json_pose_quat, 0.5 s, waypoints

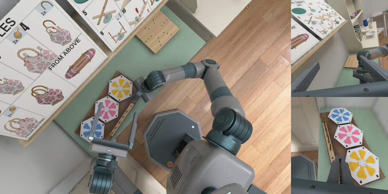R 478 -122 115, 25 56 -79, 91 -42 0, 5. L 465 -62 479, 35 -89 -29, -92 -27 -27, 128. Camera 382 -136 1201, 3 -4 -100, -84 -54 -1
{"right": {"position": [0.478, -0.122, 0.115], "rotation": [0.177, -0.796, -0.511, -0.272], "gripper": 0.005}, "left": {"position": [0.465, -0.062, 0.479], "rotation": [0.261, 0.591, -0.545, 0.534], "gripper": 0.128}}

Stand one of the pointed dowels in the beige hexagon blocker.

{"right": {"position": [0.522, -0.336, 0.116], "rotation": [0.084, -0.913, -0.248, -0.313], "gripper": 0.000}, "left": {"position": [0.465, -0.063, 0.479], "rotation": [0.261, 0.590, -0.545, 0.535]}}
